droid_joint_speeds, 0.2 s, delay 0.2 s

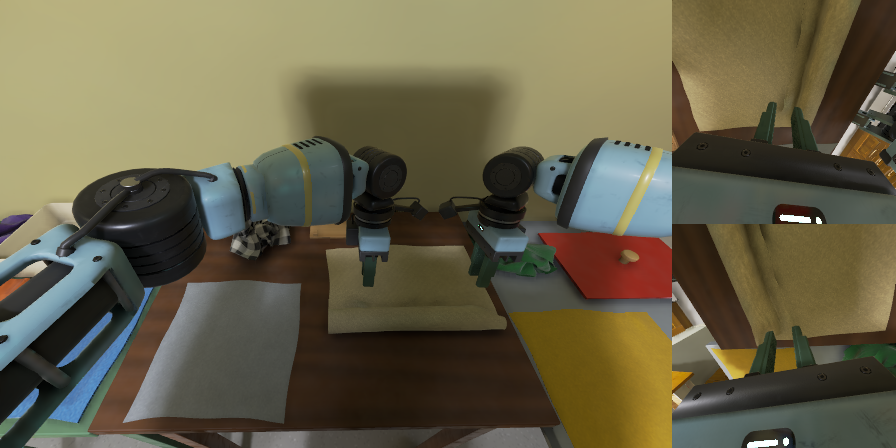R joints 119 45 -107 90 104 -87 -47, 494 -278 893, -27 0 -96, 96 0 -27, 24. L joints 111 -5 -97 58 104 -90 -29, 495 -62 892, -26 1 -96, -96 2 26, 22. Torso joints 425. Base. Head 0 45. Camera 186 0 1337, 71 0 -70, 0 -100 0

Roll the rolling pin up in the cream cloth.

[0.08, 0.17, 0.02, 0.56, -0.17, 0.22, 1.25, 0.27, 0.10, 0.69, 0.04, 1.16, -0.24, 0.33, 0.41, 0.62, 0.000, 0.000, 0.000, 0.00, 0.00, 0.00]
